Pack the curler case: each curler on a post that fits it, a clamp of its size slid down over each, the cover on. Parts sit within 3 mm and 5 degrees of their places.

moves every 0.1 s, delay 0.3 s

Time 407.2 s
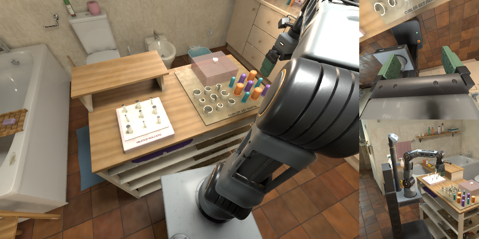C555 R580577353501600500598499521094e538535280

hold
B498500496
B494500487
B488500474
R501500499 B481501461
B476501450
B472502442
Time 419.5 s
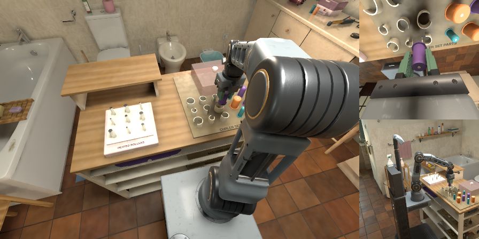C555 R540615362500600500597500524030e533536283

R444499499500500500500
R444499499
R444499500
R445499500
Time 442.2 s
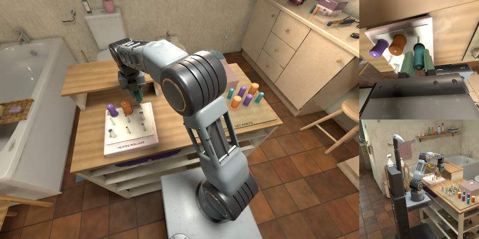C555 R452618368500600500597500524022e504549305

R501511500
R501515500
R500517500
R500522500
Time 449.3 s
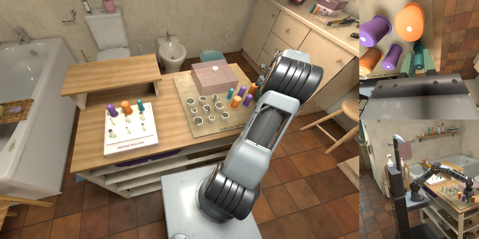C555 R604635387500600500597500523022e562558319

R453475489
R448484488
R446491487
R445496486
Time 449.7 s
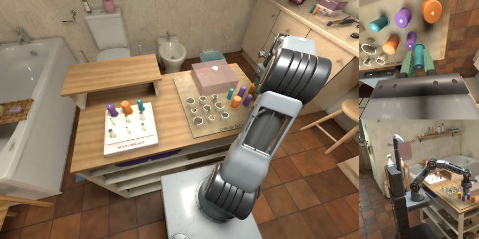C555 R589620384501600500597499523022e552548310

R444498487
R444499487
R445499487500499501500
R445499487
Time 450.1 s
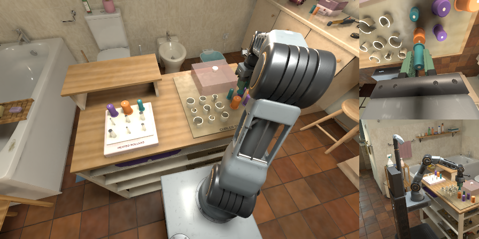C555 R565617378501600500597499523022e542541301

R445499487
R444500487
R444500487
R444499487
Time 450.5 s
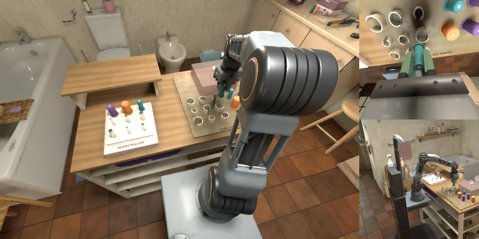C555 R541617372500600500597499524022e535538293

R445499487
R445500487
R444500487
R444500487499500500500
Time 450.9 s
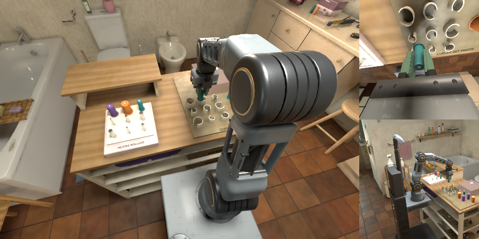C555 R517616367500600501597500524022e530537288

R444499487
R444499488
R444500488
R444500488
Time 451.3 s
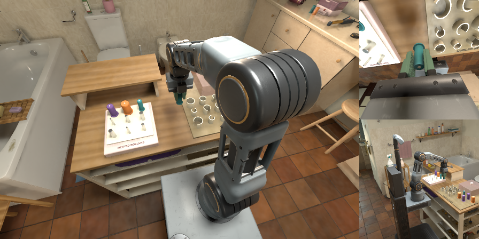C555 R495616361501600500597499524022e526537288

R444500487
R444500487
R444500487
R444500488
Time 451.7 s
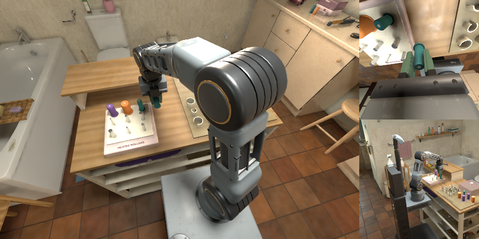C555 R471615356501600500597499524022e519539291

R444501488
R444503487
R445505487
R455507490
